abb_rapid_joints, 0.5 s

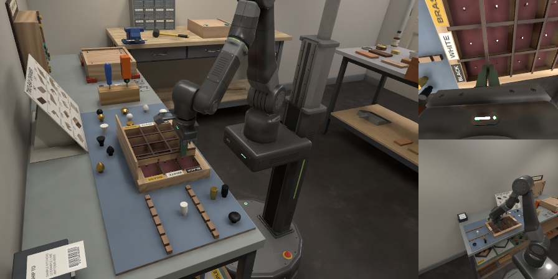R joints -26 32 105 -10 47 33, 451 86 78, 0 -14 -99, -1 -99 14, 5. Torso joints 476. Base. Camera 781 896 660, -40 -75 -52, -90 44 6
MoveAbsJ [-25.6,31.8,104.9,-9.6,47.1,33.2], vmax, fine, tool0;
g_MoveTo 4.9;
Set_torso [475.8];
Set_base [0.0,0.0,0.0];

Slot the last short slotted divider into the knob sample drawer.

MoveAbsJ [-25.7,32.6,105.2,-9.8,46.1,33.6], vmax, fine, tool0;
g_MoveTo 0.2;
Set_base [0.0,0.2,0.0];
